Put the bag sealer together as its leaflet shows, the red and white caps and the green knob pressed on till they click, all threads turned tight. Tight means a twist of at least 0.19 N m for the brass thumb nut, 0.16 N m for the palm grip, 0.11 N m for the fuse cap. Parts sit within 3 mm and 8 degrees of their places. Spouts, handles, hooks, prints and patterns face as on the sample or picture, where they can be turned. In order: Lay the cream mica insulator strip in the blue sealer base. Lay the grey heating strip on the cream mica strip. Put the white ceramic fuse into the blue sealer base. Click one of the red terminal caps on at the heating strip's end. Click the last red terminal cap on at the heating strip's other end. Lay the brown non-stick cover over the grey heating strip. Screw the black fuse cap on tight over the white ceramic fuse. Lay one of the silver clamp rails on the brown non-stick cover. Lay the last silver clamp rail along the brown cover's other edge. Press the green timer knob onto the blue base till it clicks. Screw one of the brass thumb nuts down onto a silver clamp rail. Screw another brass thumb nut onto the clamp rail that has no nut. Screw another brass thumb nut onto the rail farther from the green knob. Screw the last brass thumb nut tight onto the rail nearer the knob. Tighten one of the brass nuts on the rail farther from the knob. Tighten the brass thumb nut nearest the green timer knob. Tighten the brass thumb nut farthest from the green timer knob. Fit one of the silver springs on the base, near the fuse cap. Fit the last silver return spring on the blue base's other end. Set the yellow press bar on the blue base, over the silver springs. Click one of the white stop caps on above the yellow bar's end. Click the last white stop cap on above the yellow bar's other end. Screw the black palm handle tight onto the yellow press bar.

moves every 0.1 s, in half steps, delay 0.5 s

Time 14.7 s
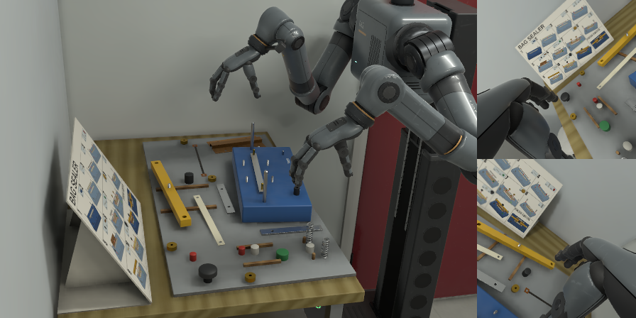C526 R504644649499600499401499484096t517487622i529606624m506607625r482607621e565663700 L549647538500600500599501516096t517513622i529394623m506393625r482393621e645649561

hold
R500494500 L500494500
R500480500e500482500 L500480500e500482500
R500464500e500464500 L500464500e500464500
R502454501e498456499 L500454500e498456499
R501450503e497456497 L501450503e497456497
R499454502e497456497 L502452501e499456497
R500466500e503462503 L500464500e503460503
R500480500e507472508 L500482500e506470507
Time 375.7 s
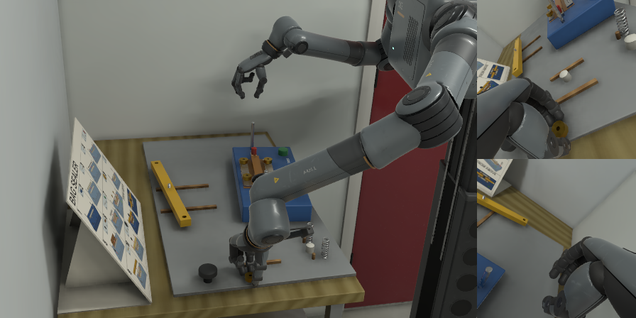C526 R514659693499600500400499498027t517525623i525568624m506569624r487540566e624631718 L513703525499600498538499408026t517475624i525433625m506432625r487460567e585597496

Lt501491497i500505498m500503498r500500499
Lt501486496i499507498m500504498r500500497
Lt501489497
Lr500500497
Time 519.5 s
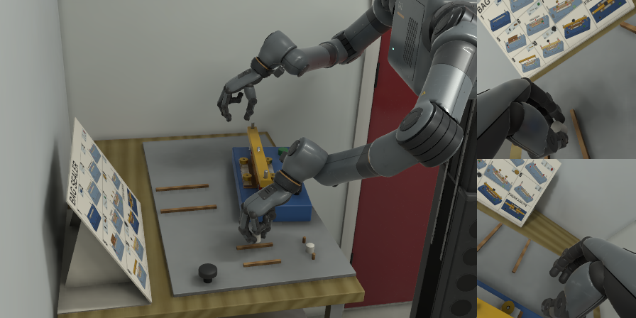C526 R505659648500600500400500497034t516522624i526572625m506572625r487540567e590627716 L517694555500600500594500534011t517467623i525439624m506440624r487458557e588605497

L513454568501572498500e471454506
L512458569501570498500e458450516
L510466564501562498500
L507480552501550498500
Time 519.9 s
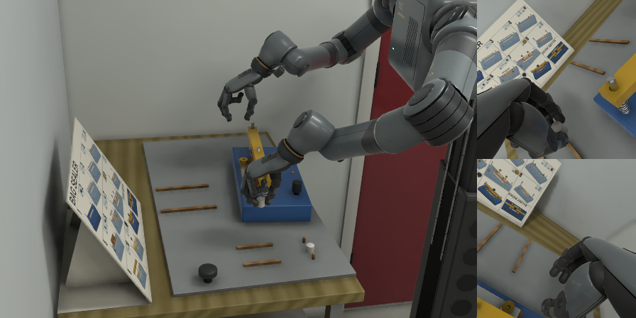C526 R505659648500600500400500497034t516522624i526572625m506572625r487540567e590627716 L519677568500600499599500483011t517467623i525439624m506440625r486458556e588593494

L505490533502532501500
L502496514502514501500
hold
hold
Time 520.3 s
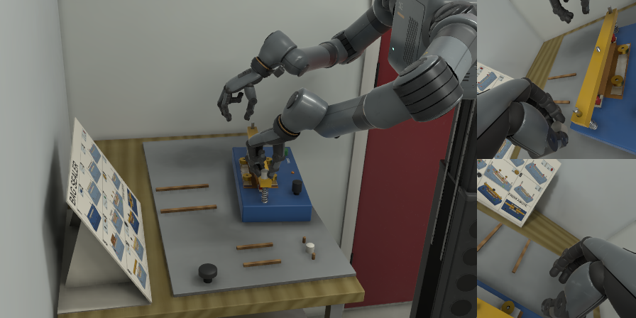C526 R505659648499600500400499497034t516522624i526572625m506572625r487540567e590627716 L522667583500600499575500434011t517467623i525439624m506440625r486457556e581582495

hold
hold
L498510499503500503500
L499518497506500505500
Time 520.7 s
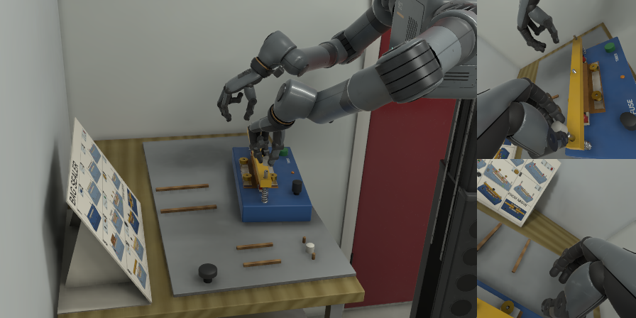C526 R505659648500600500400500497034t516522624i526572625m506572625r487540567e590627716 L523664591499600500556500417011t517467623i525439624m506440625r486457556e575577499

L502518496
L501514498
L500510500
L499508502
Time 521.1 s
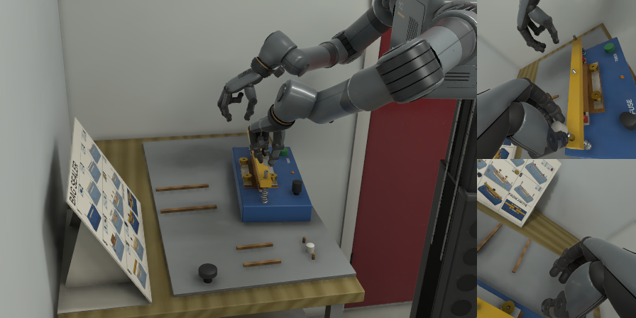C526 R505659648500600500400500497034t516522624i526572625m506572625r487540567e590627716 L523664591499600500556500417011t517467623i525439624m506440625r486457556e575577499

L501508503
L502508501
L501506498
hold
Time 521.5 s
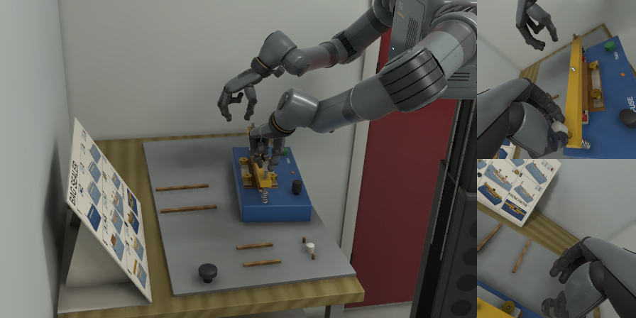C526 R505659647500600500400500497034t516522624i526572625m506572625r487540567e590627716 L523668590497600503556504417011t517467623i525439624m506440625r486457556e576581498

hold
hold
L500506500t500495498i500503499m500503498
L500510500t500499500i500500501m500501500
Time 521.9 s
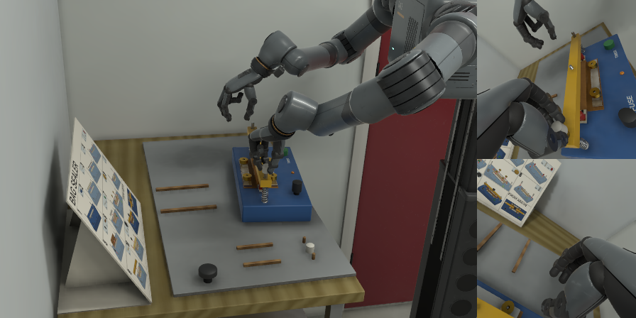C526 R505659648500600500400500497034t516522624i526572625m506572625r487540567e590627716 L523670591497600503556504417011t517467623i525439624m506440625r486457556e576583498

L500508500t500501500i500499500m500499500
L500502500t500501500i500498500m500498500
L497490501496500498500t500502500i500498500m500498500
L497482503494500495500t500502500i500497500m500497500
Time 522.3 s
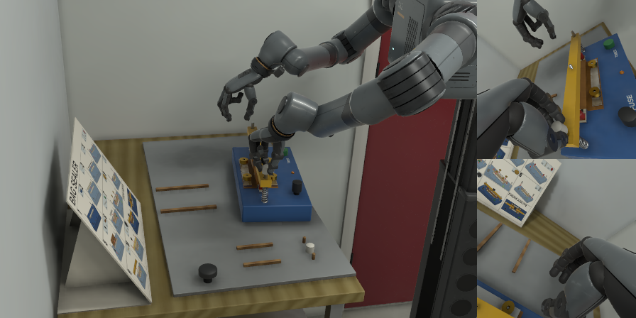C526 R505659648500600500400500497034t516522624i526572625m506572625r487540567e590627716 L523670591497600503556504417011t517467623i525439624m506440625r486457556e576583498

L499478502494500495500t500504500i500495500m500495500r500501504
L501480503i500497500r500502506
L502488501r500502508
hold
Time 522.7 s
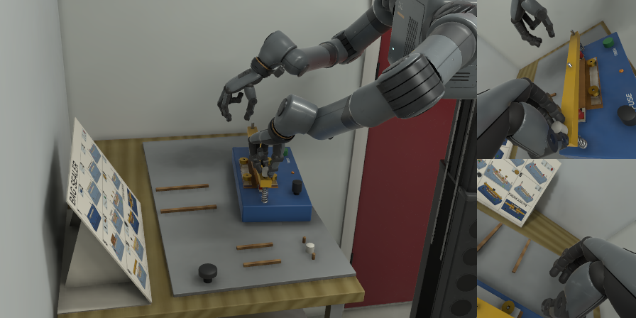C526 R505659648500600500400500497034t516522624i526572625m506572625r487540567e590627716 L523671591497600503556504417014t517469624i525438625m506438625r486457556e576584498

Lr500500504
hold
Lt500497500i500504500m500503500r500500502
L499500502502500501500t500495500i499506500m500506500
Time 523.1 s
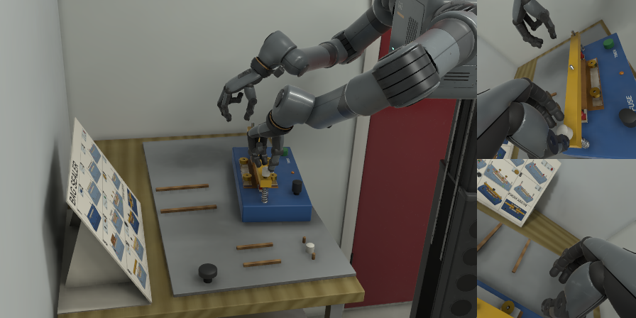C526 R505659648500600500400500497034t516522624i526572625m506572625r487540567e590627716 L523667591500600499556499417023t517472623i525433625m506433625r487459561e574579499

Li499506500
Lt500496500i499506500m500506500
Lt500496500i499506500m500506500
Lt500496500i499507499m500506499
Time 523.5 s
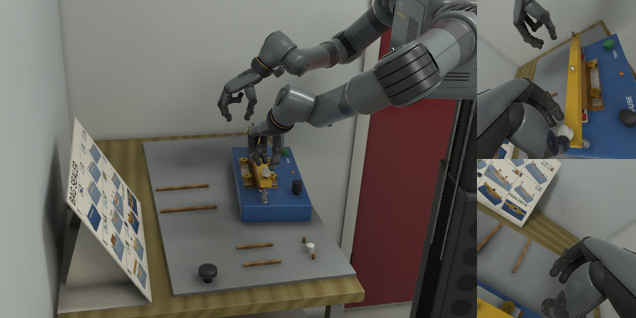C526 R505659648500600500400500497034t516522624i526572625m506572625r487540567e590627716 L523667591500600499556499417023t517473623i525433625m506433625r487460566e574579499

L500502500t500496500i499507499m500506499
Lt500496500m500505500
L500504500t500496500m500504500
L500516500t500496500m500503500
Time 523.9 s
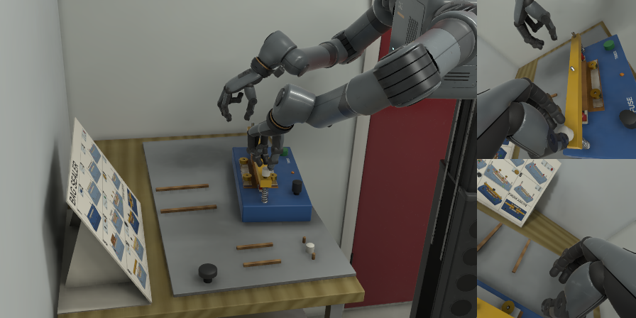C526 R505659648500600500400500497034t516522624i526572625m506572625r487540567e590627716 L523667591500600500556500417012t517468623i525440625m506439625r487460567e574580499

L503528499t500495500
L503534497t500497499
L504538495t501493497i500503499m500502499r500500498
Lr500500497
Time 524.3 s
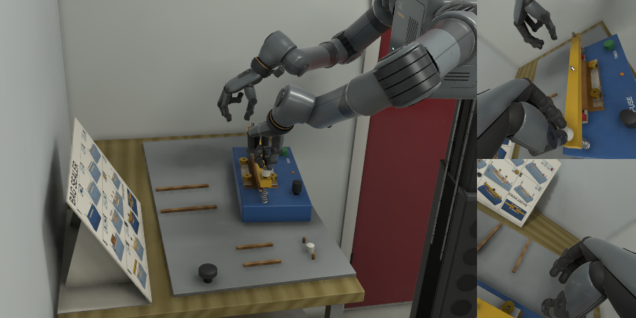C526 R505659648500600500400500497034t516522624i526572625m506572625r487540567e590627716 L523667591500600500556500417000t517463624i524448624m506446625r487460567e574580499

Lt501493498m500502500
Lr500500497
hold
hold
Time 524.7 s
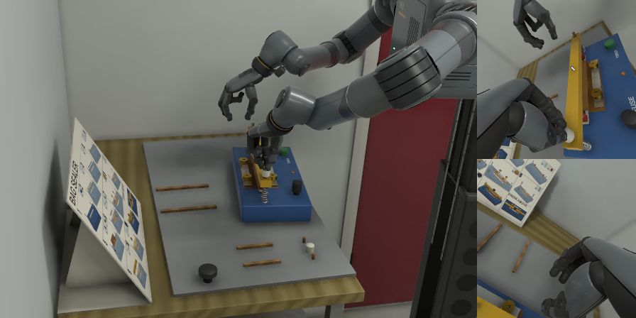C526 R506659648499600500400499497034t516522624i526572625m506572625r487540567e590626716 L522668591498600500556501417000t517462624i524448624m506449624r487460567e574581500

L499496497t501494498i500501499m500501500r500500499
L502490496t501498499i500497500m500496501r500500501
L501494498t500506501i501492501m500492501r500500504
Lt500508501i501491501m500490501r500500505
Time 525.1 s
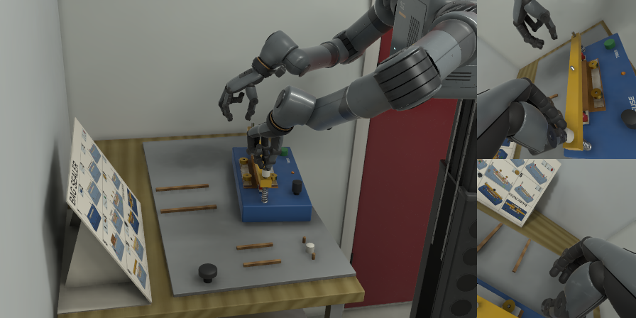C526 R506659648499600500400499497034t516522624i526572625m506572625r487540567e590627716 L522668592498600500556501417000t516463623i524449624m506449623r487460563e574581500

hold
hold
R497492512 L502486496500506500500
R493482525 L508478488500514500500t500506500i501494500m500494500
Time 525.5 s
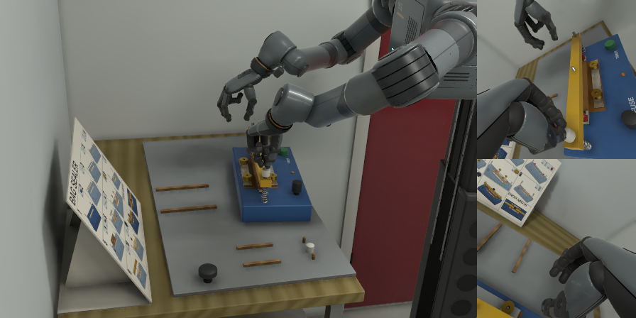C526 R505659648500600500400500497034t516522624i526572625m506572625r487540567e590627716 L522667591500600499556500417000t517460623i524447624m506447624r487460563e574580499

R491474544 L522484471500528500500t500508500i501492500m500492500
R492470562 L537494453498542499500
R492472567 L541500448500546500500
R490478561 L535510452500542500500t500502500
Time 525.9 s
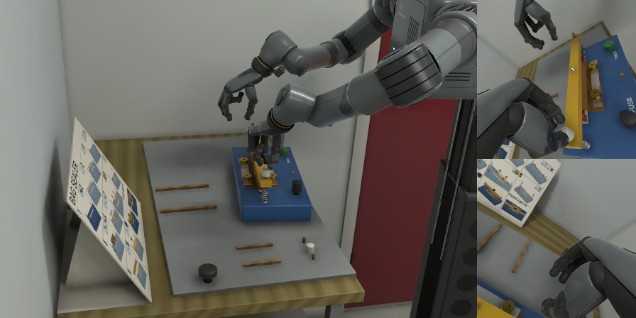C526 R506659648500600500400500497034t516522624i526572625m506572625r487540567e590627716 L523666591500600500556500417012t517468624i525439625m506439625r487460567e574580499

R487482558500502500500 L531518457498538499500e507482499
R487482558 L531522455498540499500e520520485
R485478572 L541534444499552497500e525538478
R484474589 L549546435499564497500
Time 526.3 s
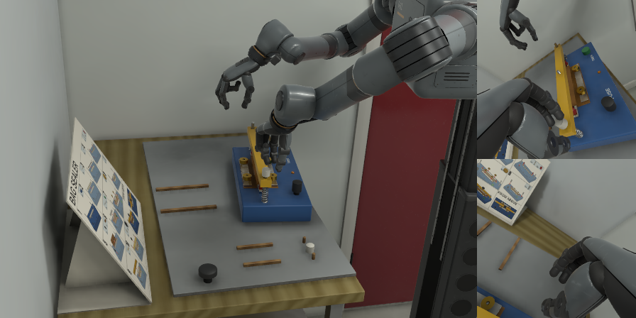C526 R503653659500600500400500497034t516522624i526572625m506572625r487540567e592623721 L528663583499600499534500406027t517475624i525431625m506431625r487460567e576568498

R484472598 L550558437500566500500
R482474602 L544568443500562500500
R480478603 L535578452498556499500
R480482598 L525584463498546499500e470548517
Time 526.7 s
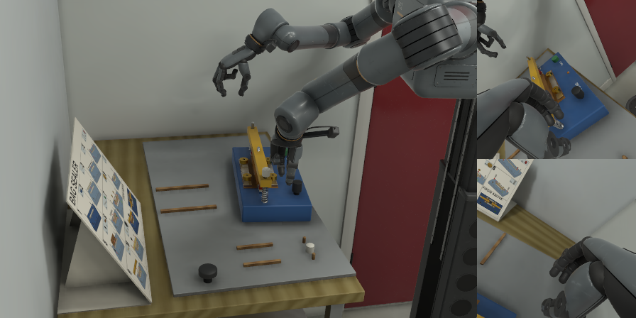C526 R501649672500600499400500498034t516522624i526572625m506572625r487540567e597617727 L535667573498600499503499400029t517476624i526431625m506431625r487460567e579563497

R484488578 L515576476500532500500e469544521
R490494557 L508556488500520500500
R496498529 L503528497
R500500509 L503508499
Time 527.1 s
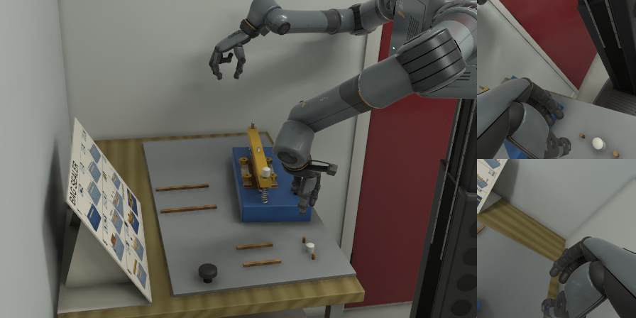C526 R497643694499600499400499498034t516522624i526572625m506572625r487540567e602609733 L546681559498600500457499410029t517476624i526431625m506431625r487460567e581572495

hold
hold
hold
R500500500
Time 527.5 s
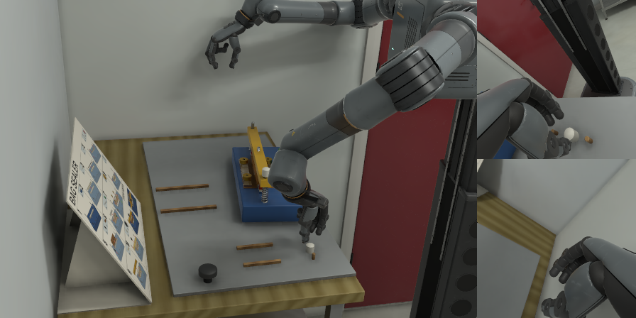C526 R494640710499600499400499498034t516522624i526572625m506572625r487540567e605604736 L549695555499600500439499421029t517476624i526431625m506431625r487460567e575581498

L500508500
L500522500498500499500
L499532502
L499532502
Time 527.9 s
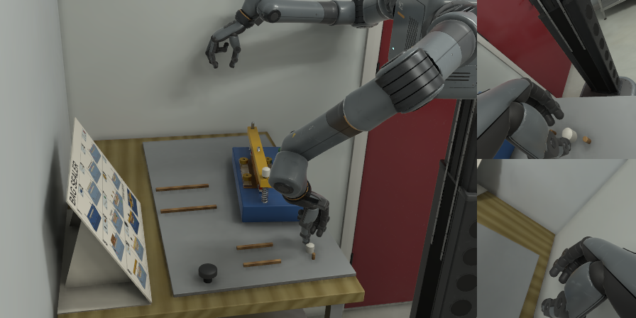C526 R494640710499600500400499498034t516522624i526572625m506572625r487540567e605604736 L549696555498600500439499421029t517476624i526431625m506431625r487460567e575582499

L498526499
L498516499
L502508501
L502502501
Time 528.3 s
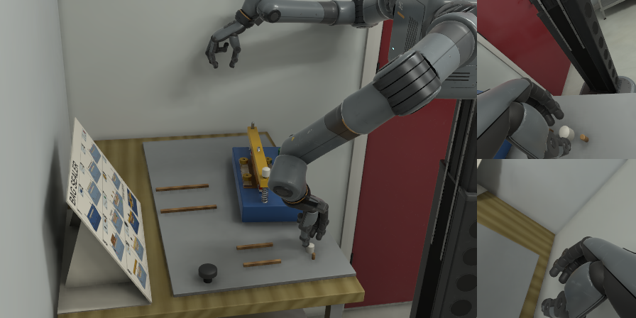C526 R494640710499600500400499498034t516522624i526572625m506572625r487540567e605604736 L549699555499600499439499421029t517476624i526431625m506431625r487460567e574583499

hold
hold
Lt500494500i499506500m500505500
hold
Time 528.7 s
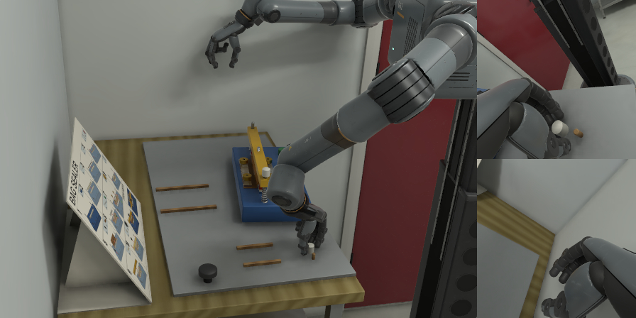C526 R494640710499600500400499498034t516522624i526572625m506572625r487540567e605604736 L548704555499600499439499421029t517476624i526431625m506431625r487460567e573588501

Li499507500m500505500
Lt500495500i499507500m500505500
Lt500496500i499507500m500505500
Lt500498500m500505500
Lt500501500i500501499m500505500
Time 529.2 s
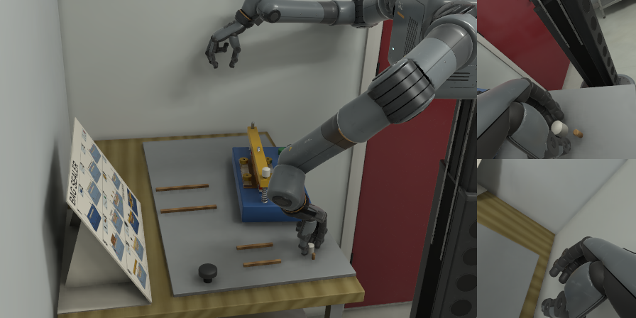C526 R494640710499600500400499498034t516522624i526572625m506572625r487540567e605604736 L549704555499600499439499421024t517474624i525433625m506433625r487460567e573588501

Lt501496499i500505498m500501499
Lt501490497i499506498m500502498r500500498
Lt501487497i499507498r500500497
Lt501489497m500503499
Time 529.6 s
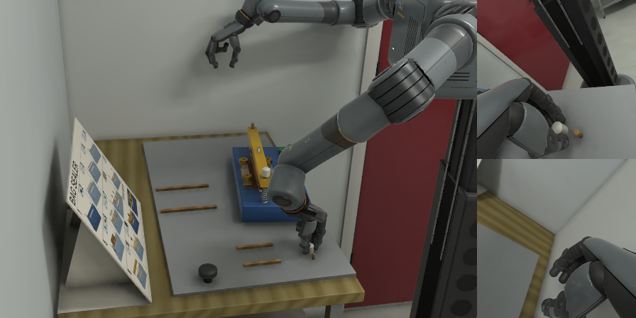C526 R494640710499600500400499498034t516522624i526572625m506572625r487540567e605604736 L549704555499600499439499421014t516470624i525440626m506439625r487460567e573588501

Lr500500497
Lt502491498r500500497
Lr500500497
hold
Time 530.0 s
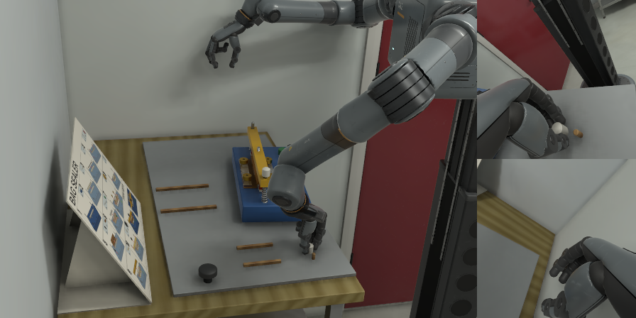C526 R494640710499600500400499498034t516522624i526572625m506572625r487540567e605604736 L548704555499600499439499421012t516469624i525441625m506440624r487460566e573588501

Lr500500497
L499492502
L498476504
L496458518500498500500r500499498e500472496
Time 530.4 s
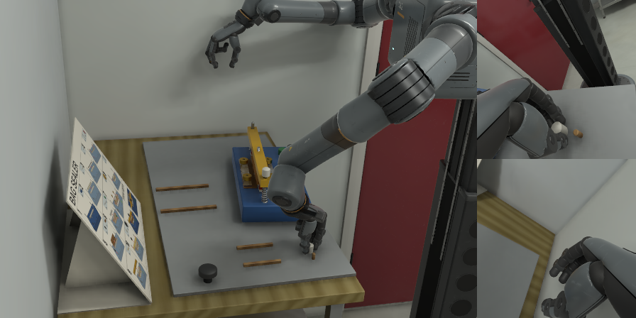C526 R494640710499600500400499498034t516522624i526572625m506572625r487540567e605604736 L549704555499600499439499421012t516469624i525441625m506440625r487460562e573588501

L491444540500494500500e494464499
L483438562500492500500e487466505
Re501494503 L479442576500490500500r500499499e478476514
L475448583500490500500e470482524
